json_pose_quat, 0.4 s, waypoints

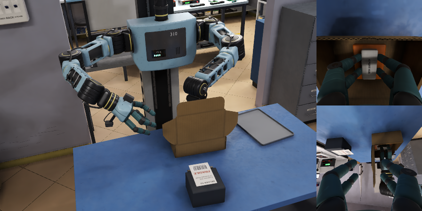R 601 -189 909, 14 78 -61, -98 18 0, 53, tips 19 -35 131, 19 35 131, -19 35 131, -19 -35 131. L 542 -3 763, 0 0 -100, 5 100 0, 30, tips 19 23 131, 19 -23 131, -19 -23 130, -19 23 130. Base. Camera 1437 -310 1461, -85 16 -50, 22 97 -7
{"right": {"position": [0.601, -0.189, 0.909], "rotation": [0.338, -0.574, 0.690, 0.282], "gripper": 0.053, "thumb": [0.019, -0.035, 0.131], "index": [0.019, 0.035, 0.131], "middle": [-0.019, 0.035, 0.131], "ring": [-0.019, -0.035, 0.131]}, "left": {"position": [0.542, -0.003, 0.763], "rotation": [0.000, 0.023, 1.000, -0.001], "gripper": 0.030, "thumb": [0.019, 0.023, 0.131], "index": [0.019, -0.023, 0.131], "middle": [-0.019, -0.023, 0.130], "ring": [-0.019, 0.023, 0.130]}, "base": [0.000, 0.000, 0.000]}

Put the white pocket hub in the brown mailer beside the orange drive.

{"right": {"rotation": [0.338, -0.574, 0.691, 0.282]}, "left": {"position": [0.542, -0.002, 0.763], "gripper": 0.039, "thumb": [0.019, 0.028, 0.131], "index": [0.019, -0.028, 0.131], "middle": [-0.019, -0.028, 0.131], "ring": [-0.019, 0.028, 0.131]}}
